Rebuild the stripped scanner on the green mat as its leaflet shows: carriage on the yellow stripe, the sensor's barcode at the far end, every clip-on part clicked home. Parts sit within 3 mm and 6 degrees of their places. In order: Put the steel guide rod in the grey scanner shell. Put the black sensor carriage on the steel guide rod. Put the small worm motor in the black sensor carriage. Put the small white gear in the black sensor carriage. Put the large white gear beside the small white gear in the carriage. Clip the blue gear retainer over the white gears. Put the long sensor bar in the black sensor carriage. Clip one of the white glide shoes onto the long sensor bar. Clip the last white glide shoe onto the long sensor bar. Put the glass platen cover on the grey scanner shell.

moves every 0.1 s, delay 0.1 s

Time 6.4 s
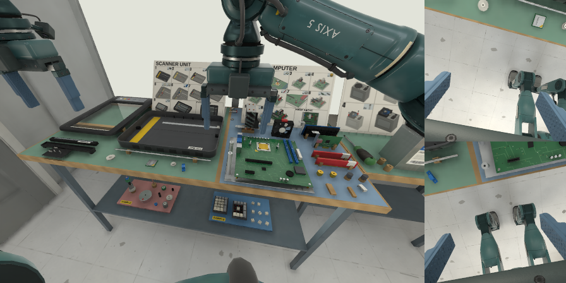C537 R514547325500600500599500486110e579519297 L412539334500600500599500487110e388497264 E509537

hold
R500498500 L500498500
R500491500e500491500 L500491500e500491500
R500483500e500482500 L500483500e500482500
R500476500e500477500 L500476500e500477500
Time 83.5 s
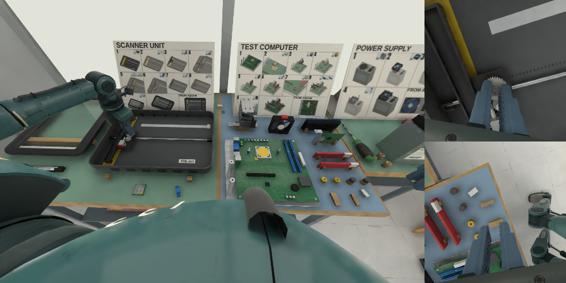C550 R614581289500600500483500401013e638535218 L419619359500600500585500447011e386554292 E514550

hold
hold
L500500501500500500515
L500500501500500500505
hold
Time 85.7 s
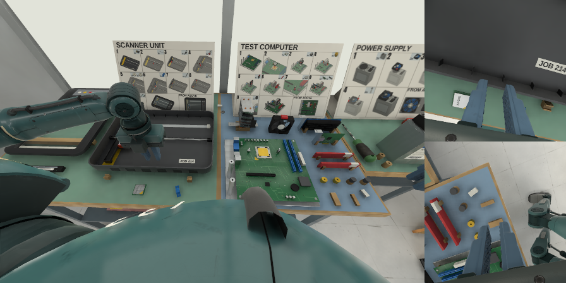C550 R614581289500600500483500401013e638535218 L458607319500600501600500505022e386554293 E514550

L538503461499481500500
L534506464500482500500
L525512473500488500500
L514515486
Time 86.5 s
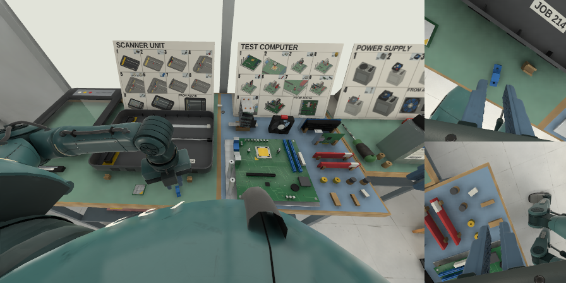C550 R614581289500600500483500401013e638535218 L475612301500600501595500531022e401568302 E514550

L500500500
hold
L500504500
L501511500
L501518499500499500500
L501522499
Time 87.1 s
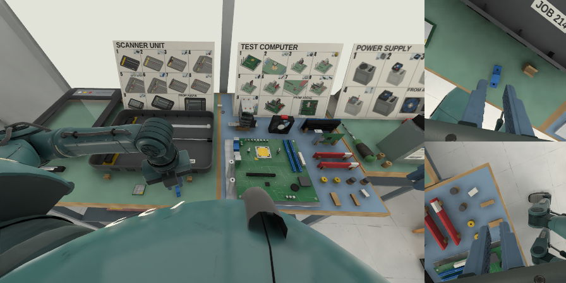C550 R614581289500600500483500401013e638535218 L475614301500600500595500531022e401569302 E514550

L500521499
L500515500
L500508500
hold
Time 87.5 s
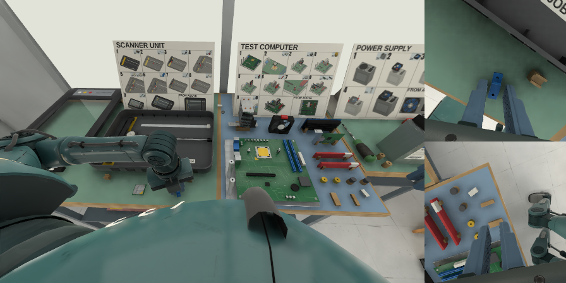C550 R614581289500600500483500401013e638535218 L476622301500600500595500532022e400572300 E514550

hold
hold
L500500500500500500478
hold
hold
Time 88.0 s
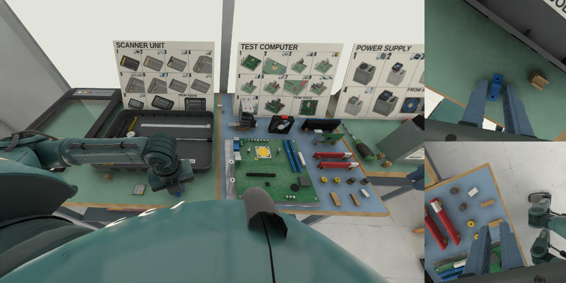C550 R614581289500600500483500401013e638535218 L476623301500600500595500532016e400572299 E514550

hold
hold
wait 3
L500490500
L499478501
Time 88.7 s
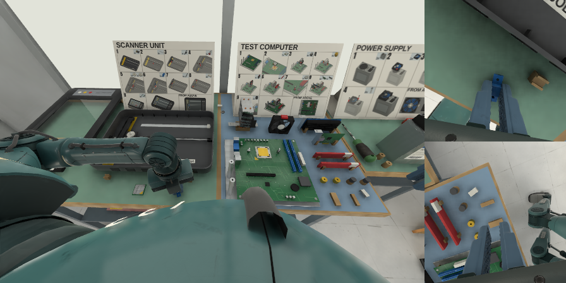C550 R614581289500600500483500401013e638535218 L476623301500600500595500532011e400572299 E514550

L496466504e497483508
L490462510500501500500
L478471521500504500500
L468487531499506500500
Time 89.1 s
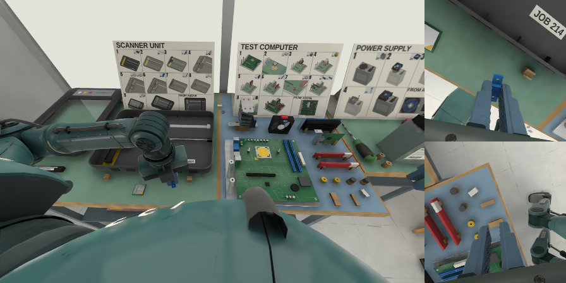C550 R614581289500600500483500401013e638535218 L473609304500600501595500531011e399566302 E514550

L462497537499507500500
L461499539500507500500
L461500539501507500500
L462500537501507500500
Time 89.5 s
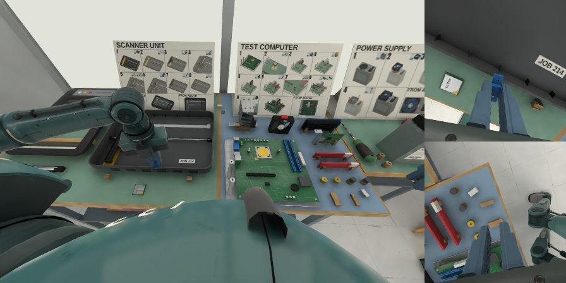C550 R614581289500600500483500401013e638535218 L457607319500600500598500521011e387556293 E514550

L461500538501507500500
L461500538500507500500
L461501539500507500500
L461501538501507501500
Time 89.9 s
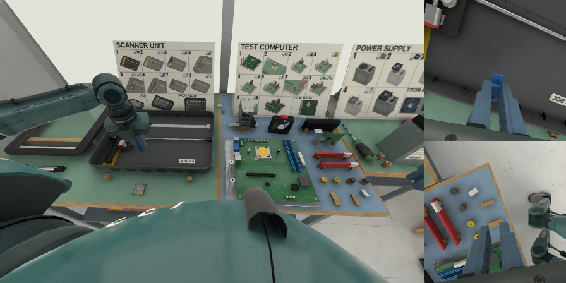C550 R614581289500600500483500401013e638535218 L439608337501600499600499510011e382550287 E514550

L461501538501507501500
L463502537501507500500
L468508532500507500500
L475514525501505501500
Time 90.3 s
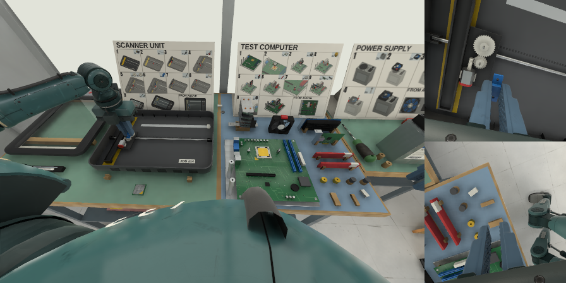C550 R614581289500600500483500401013e638535218 L424608351500600500600500501011e382550288 E514550

L486517514501503501500
L495515506
L500509501
hold
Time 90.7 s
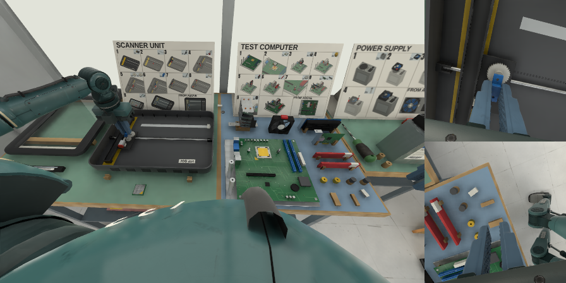C550 R614581289500600500483500401013e638535218 L419615356500600500600500497011e384552289 E514550

hold
hold
L501501500
L501503500500501500500
L501506500
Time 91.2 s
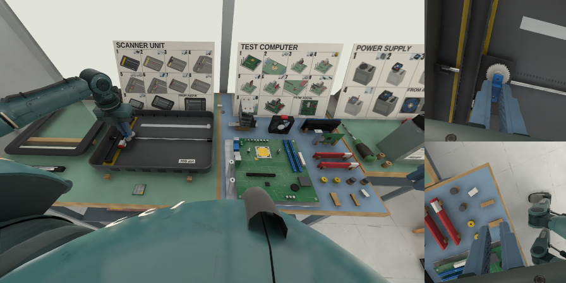C550 R614581289500600500483500401013e638535218 L419616356500600500600500497011e384553290 E514550

L500506500
L500506500
L500505500
L500505500
